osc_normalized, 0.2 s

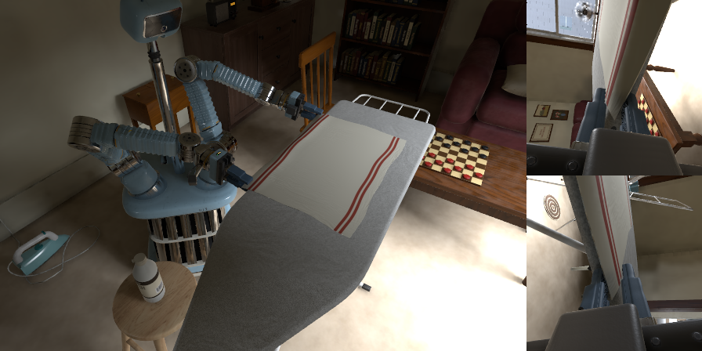R 523 248 882, 70 69 -17, 12 12 98, 20. L 196 575 880, 58 79 -18, -10 -14 -98, 21. Camera 1224 158 1521, -74 15 -65, 20 98 0

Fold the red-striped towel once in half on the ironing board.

[-0.001, -0.001, -0.002, 0.000, 0.000, 0.000, 1.00, 0.000, 0.000, 0.000, 0.000, 0.000, 0.000, 1.00]
